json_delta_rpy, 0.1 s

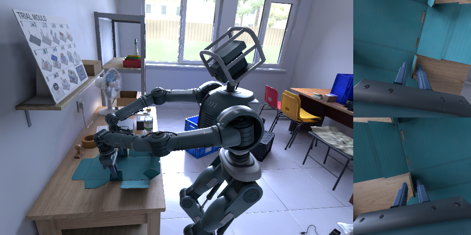R 564 -155 42, -23 1 -97, -1 100 1, 24. L 564 51 45, -21 -1 -98, -1 100 -1, 24. Base. Camera 370 893 703, -10 -92 -38, -99 9 6

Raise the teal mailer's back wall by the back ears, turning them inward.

{"right": {"rotation": {"roll": -0.2, "pitch": 0.1, "yaw": 0.0}}}
